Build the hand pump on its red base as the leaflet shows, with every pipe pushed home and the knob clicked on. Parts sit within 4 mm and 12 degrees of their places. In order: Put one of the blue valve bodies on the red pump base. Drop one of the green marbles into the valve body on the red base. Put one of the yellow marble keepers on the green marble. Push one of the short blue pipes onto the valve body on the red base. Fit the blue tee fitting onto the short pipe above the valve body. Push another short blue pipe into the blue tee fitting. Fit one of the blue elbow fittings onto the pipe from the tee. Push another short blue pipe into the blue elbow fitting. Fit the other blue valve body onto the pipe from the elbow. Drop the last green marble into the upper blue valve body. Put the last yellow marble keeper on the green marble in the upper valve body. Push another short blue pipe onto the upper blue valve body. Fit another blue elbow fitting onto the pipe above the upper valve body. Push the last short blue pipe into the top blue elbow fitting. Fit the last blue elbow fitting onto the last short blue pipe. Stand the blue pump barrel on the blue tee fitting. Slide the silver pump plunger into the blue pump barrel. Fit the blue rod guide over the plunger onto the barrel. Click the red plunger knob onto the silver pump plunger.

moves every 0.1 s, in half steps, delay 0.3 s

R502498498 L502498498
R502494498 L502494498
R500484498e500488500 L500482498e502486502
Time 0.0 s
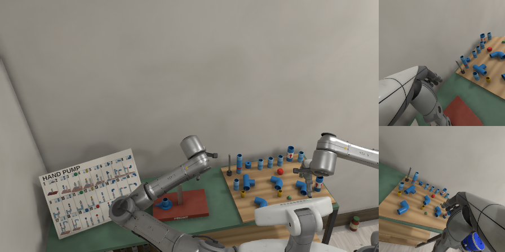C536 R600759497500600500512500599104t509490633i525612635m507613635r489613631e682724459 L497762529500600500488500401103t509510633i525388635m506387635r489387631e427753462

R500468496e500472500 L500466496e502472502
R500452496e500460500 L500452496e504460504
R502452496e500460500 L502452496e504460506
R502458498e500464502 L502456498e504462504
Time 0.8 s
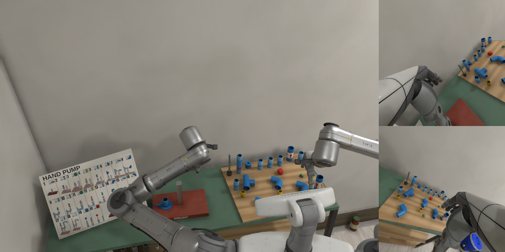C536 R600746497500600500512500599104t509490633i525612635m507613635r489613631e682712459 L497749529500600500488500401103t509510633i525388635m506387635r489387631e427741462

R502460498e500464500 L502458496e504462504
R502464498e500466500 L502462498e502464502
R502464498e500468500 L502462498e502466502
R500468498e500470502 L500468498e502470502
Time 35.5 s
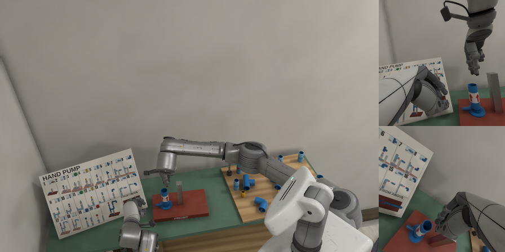C536 R456785531501600499490501600003t517540635i526554635m507566635r489547560e546725498 L432793504524572565545551426011t516463634i526436635m506435635r489456571e446785367

Rt496510497
R504500500t496510496
Rt497507497m499493497
Rt497507498
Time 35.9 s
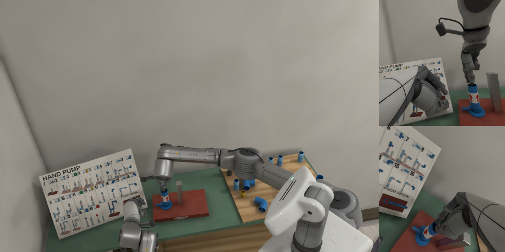C536 R452792531500600500490500599004t517540635i525554635m507566635r489547560e542728495 L432793504524572565545551426011t516463634i526436635m506435635r489456571e446785367

Rt497507498
Rt497507498i501500500
Rt497507498
R506498498t497507498
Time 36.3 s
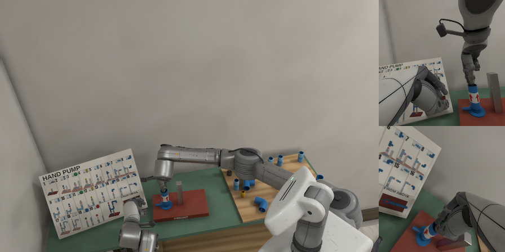C536 R453792531500600501490499599004t517540635i525554635m506565635r489547560e543728495 L432793504524572565545551426011t516463634i526436635m506435635r489456571e446785367

Rt497507498
Rt497507497m500492496
Rt497508497
Rt497508497
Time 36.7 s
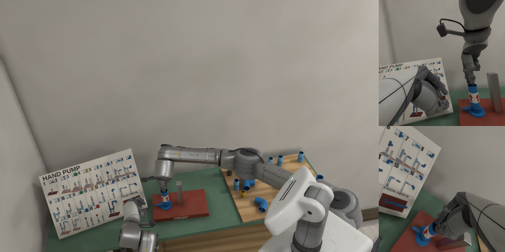C536 R453792531500600501490499599004t517540635i526554635m506565635r489547560e543728495 L432793504524572565545551426011t516463634i526436635m506435635r489456571e446785367

Rt497508498m500493497
Rt498504499m500497499
Rt500499500m499500500
Ri500501500m500501500
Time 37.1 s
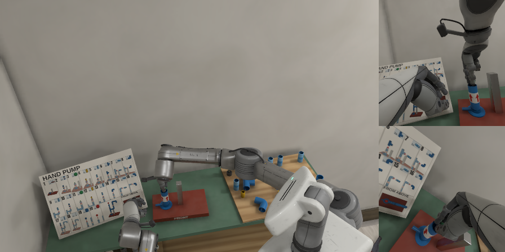C536 R453792531500600500490499599004t517539634i526554635m506565635r489547560e543728495 L432793504524572565545551426011t516463634i526436635m506435635r489456571e446785367

hold
Rt500499500i500502500m501501500
Rt500498500i500503500m500501500
Rt499495500i500507500m500506500r500499501
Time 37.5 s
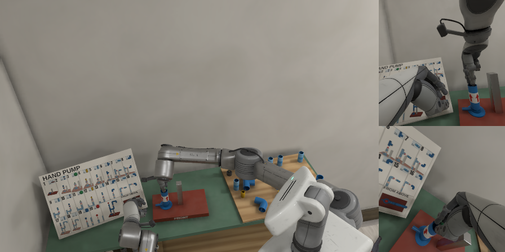C536 R453792531500600500490499599006t516538635i526554635m506567635r489547560e543728495 L432793504524572565545551426011t516463634i526436635m506435635r489456571e446785367

Rt499494500i500511501m500507500r500498505
Rt499496500i500511501m500505500r500499506
Rm500501500r500499506
Rm500498500r500499506
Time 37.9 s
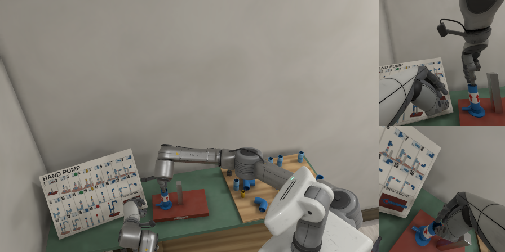C536 R453792531500600500490499599016t516534635i526561635m506572635r489546562e543728495 L432793504524572565545551426011t516463634i526436635m506435635r489456571e446785367

Rm500497500
Rm500497500r500499503
hold
hold
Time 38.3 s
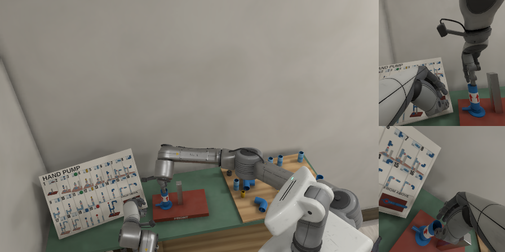C536 R453792531500600500490499599022t515532635i526569636m507572635r489544570e543728495 L432793504524572565545551426011t516463634i526436635m506435635r489456571e446785367

R506478498t500499500i500502500m500501500r500500501
R514458500500502500500t499495500i500506500m500504500
R536440503500506500500
R560436506500508500500e547482535
R582442510498510500500
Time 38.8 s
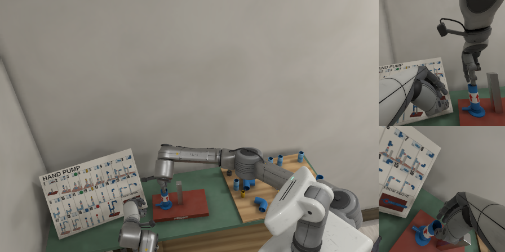C536 R453791531500600500490499599021t515532635i526569636m506570635r489544571e544727496 L432793504524572565545551426011t516463634i526436635m506435635r489456571e446785367

R600456513498512500500
R608468513498512498500
R612478511498512498500
R612486511498514498500
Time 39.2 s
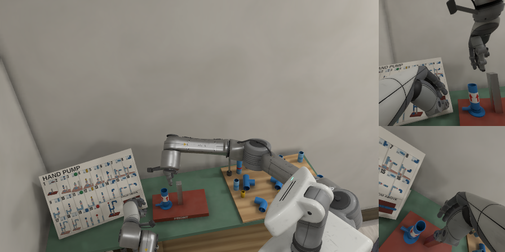C536 R466777533499600501496499600031t515527635i526574636m506574635r489544572e559722506 L432793504524572565545551426011t516463634i526436635m506435635r489456571e446785367

R612492513498516498500e587502524
R612498513498516498500e584506518
R612506513498516498500e588506514
R612510513498516498500e588504510
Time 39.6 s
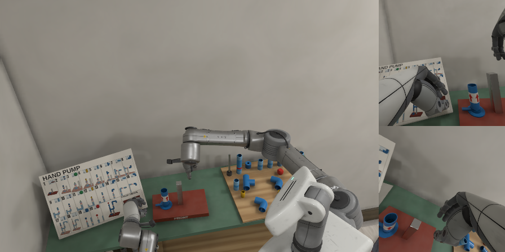C536 R486773535499600501504499600031t515527635i526575636m506574635r489544572e574720512 L432793504524572565545551426011t516463634i526436635m506435635r489456571e446785367

R610518511498516498500e582510504
R608526511498516498500
R606534511498516498500
R600546511498516498500
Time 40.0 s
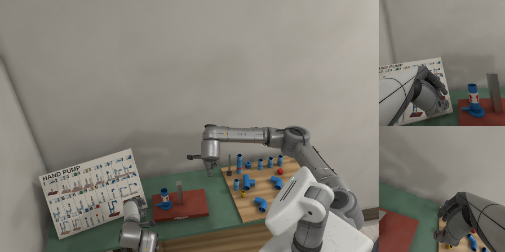C536 R512775539499600501517499599031t515527635i526575636m506574635r489544572e598721516 L432793504524572565545551426011t516463634i526436635m506435635r489456571e445786367

R592556511500516498500
R580572508500514500500
R566584506500512500500
R546590501500510498500
